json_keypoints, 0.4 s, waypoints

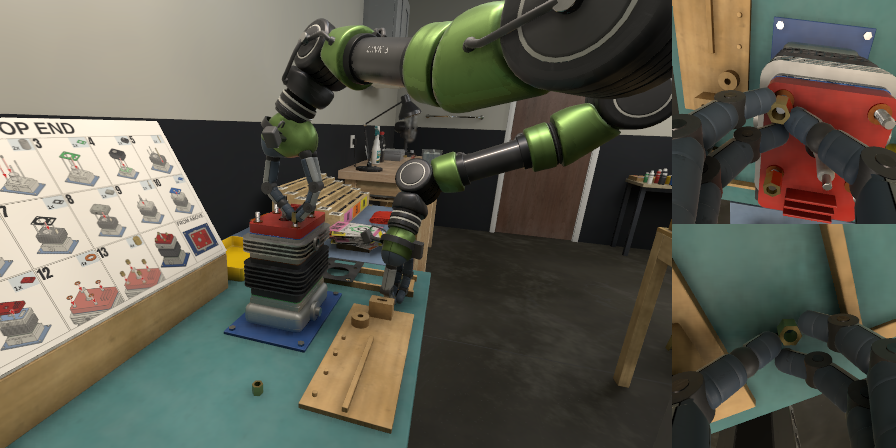R 371 -186 18, 3 -12 -99, -18 -98 11, 3, tips 0 -10 144, 12 18 148, -12 1 142. L 514 -23 216, -12 4 -99, 99 9 -11, 0, tips 0 9 144, 12 -14 147, -12 -3 145. Base. Camera 252 468 354, 35 -90 -27, -93 -37 4
{"right": {"points": [367.8, -171.3, 137.4, 373.5, -174.9, 17.1, 369.4, -196.9, 19.7], "thumb": [0.0, -10.5, 144.1], "index": [11.5, 17.6, 147.7], "middle": [-11.5, 0.7, 142.1]}, "left": {"points": [527.9, -28.4, 334.9, 523.9, -22.4, 214.7, 503.9, -24.2, 216.9], "thumb": [0.0, 8.7, 144.2], "index": [11.5, -13.7, 146.7], "middle": [-11.5, -3.3, 144.6]}, "base": [0.0, 0.0, 0.000]}

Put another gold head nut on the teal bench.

{"right": {"points": [368.0, -171.1, 173.9, 374.9, -168.7, 52.9, 368.5, -202.7, 56.9], "thumb": [0.0, -16.5, 145.1], "index": [11.5, 16.5, 146.5], "middle": [-11.5, 14.4, 145.8]}, "left": {"points": [530.8, -18.2, 336.3, 524.0, -15.2, 216.2, 507.8, -26.7, 218.4], "thumb": [0.0, -16.7, 128.8], "index": [11.5, 12.2, 133.7], "middle": [-11.5, 14.1, 134.7]}, "base": [0.0, -0.1, 0.000]}
